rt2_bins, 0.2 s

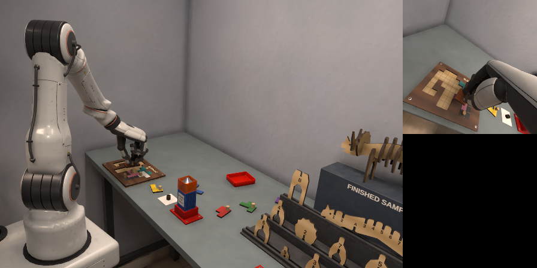R 507 275 70, 3 3 -100, 97 -24 2, 1, tips 21 55 177, 34 75 179, 9 79 178, -14 59 87, -30 57 79. Base. Camera -255 -775 665, 70 62 -34, 67 -74 5

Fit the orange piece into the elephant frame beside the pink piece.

0 121 151 118 129 127 148 255 128 128 128 128 128 128 128 128 128 128 128 128 128 128 128 128 128 128
